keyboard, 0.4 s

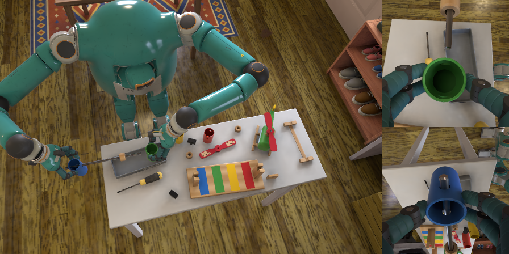R -368 1023 338, 37 93 7, -20 1 98, 36, tips 0 -27 145, 12 26 146, -12 26 146. L -87 1018 404, -51 85 -15, -24 3 97, 38, tips 0 27 145, 12 -27 146, -12 -28 146. Base. Camera 1238, 5 90 44, 100 -6 0

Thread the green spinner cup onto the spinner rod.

R> x15 L> a30 f5 s6 l2 x15
